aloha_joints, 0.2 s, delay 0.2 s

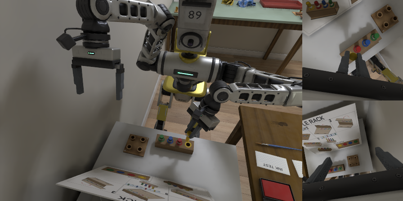R joints 159 -23 140 66 -135 -86 -24, 501 -209 384, 43 5 -90, 4 -100 -3, 110. L joints 116 43 -96 123 -82 69 -143, 392 69 127, 30 -30 -90, -70 -71 0, 17. Torso joints 234. Base. Camera 769 26 689, -66 -21 -72, -28 96 -2
[2.026, 0.752, -1.667, 2.153, -1.434, 1.212, -2.490, 0.15, 2.783, -0.394, 2.441, 1.151, -2.363, -1.504, -0.424, 1.00, 0.234, 0.000, 0.000, 0.000]

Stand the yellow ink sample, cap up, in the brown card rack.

[1.987, 0.790, -1.708, 2.203, -1.502, 1.175, -2.477, 0.12, 2.783, -0.395, 2.441, 1.151, -2.363, -1.503, -0.424, 1.00, 0.234, 0.000, 0.000, 0.000]
